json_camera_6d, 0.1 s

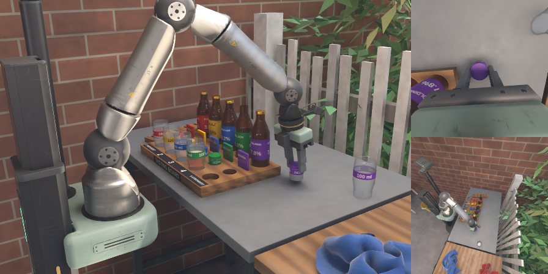R 261 81 1203, 18 90 39, 50 25 -83, 40. Base. Camera 522, -3 -95 -32
{"arm": {"position": [0.261, 0.081, 1.203], "rotation": [0.846, -0.344, 0.406, 0.501, 0.255, -0.827], "gripper": 0.040}, "base": [0.000, 0.000, 0.000]}

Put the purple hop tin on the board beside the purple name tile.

{"arm": {"position": [0.221, 0.068, 1.189], "rotation": [0.846, -0.344, 0.407, 0.501, 0.255, -0.827], "gripper": 0.035}, "base": [0.000, 0.000, 0.000]}
